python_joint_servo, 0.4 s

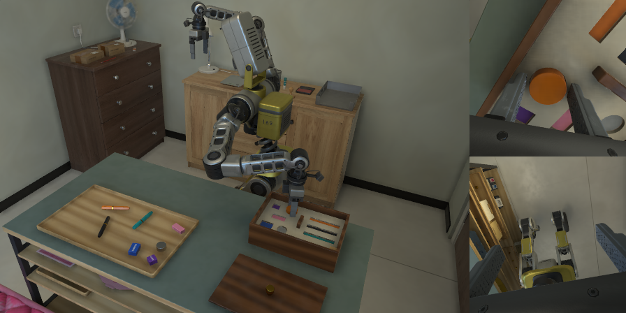R joints 156 15 -126 72 -29 103 -137, 390 -103 1246, 0 0 -100, 0 -100 0, 110. L joints 129 107 42 100 99 102 2, -308 419 908, 0 0 -100, -40 92 0, 50. Torso joints 357. Base. Camera -554 1466 1747, 36 -78 -51, -90 -44 4
right.servo_j([2.716, 0.263, -2.194, 1.251, -0.508, 1.803, -2.392])
right.gripper.move(0.110)
left.servo_j([2.249, 1.872, 0.729, 1.742, 1.731, 1.785, 0.039])
left.gripper.move(0.050)
torso.move(0.357)
base.move(0.000, 0.000, 0.000)

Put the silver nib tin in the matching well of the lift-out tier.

right.servo_j([2.715, 0.262, -2.194, 1.249, -0.508, 1.803, -2.393])
left.servo_j([2.221, 1.820, 0.707, 1.760, 1.682, 1.823, 0.055])
